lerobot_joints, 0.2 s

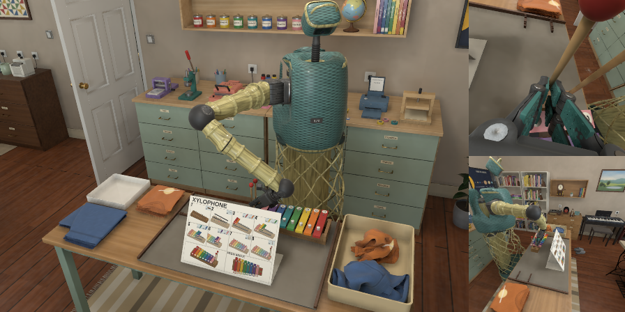R joints 98 40 44 118 93 94 19, 466 -316 125, -41 -59 -70, -83 57 0, 7. Torso joints 784. Base. Camera 2045 -275 1266, -87 -7 -48, -6 100 -5
{"j1.pos": 98.0, "j2.pos": 40.0, "j3.pos": 43.7, "j4.pos": 117.9, "j5.pos": 93.0, "j6.pos": 94.2, "j7.pos": 18.8, "grip.pos": 6, "t1.pos": 784.5, "forward.pos": 0.0, "left.pos": 0.0, "turn_left.pos": 0.0}

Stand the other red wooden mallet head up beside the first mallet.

{"j1.pos": 97.1, "j2.pos": 40.0, "j3.pos": 43.9, "j4.pos": 117.5, "j5.pos": 92.3, "j6.pos": 94.0, "j7.pos": 18.9, "grip.pos": 0, "t1.pos": 785.4, "forward.pos": 0.0, "left.pos": 0.0, "turn_left.pos": 0.0}
